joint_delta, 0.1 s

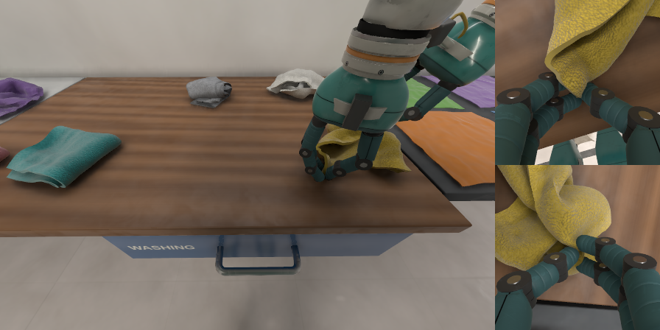R joints 62 72 -61 97 99 -58 15, 491 -247 865, 13 42 -90, 94 24 25, 0, tips 0 -7 147, 12 7 148, -12 5 147. L joints 93 11 -85 81 -98 77 -25, 381 -121 832, 3 0 -100, -44 -90 -1, 0, tips 0 9 146, 12 -7 148, -12 -3 147. Torso joints 477. Base. Head 0 45. Camera 189 0 1033, 71 0 -71, 0 -100 0

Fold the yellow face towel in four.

R515520504536479494539500t500520490i500484492m500485493 L522523508533505516494500t500482491i500515493m500514493
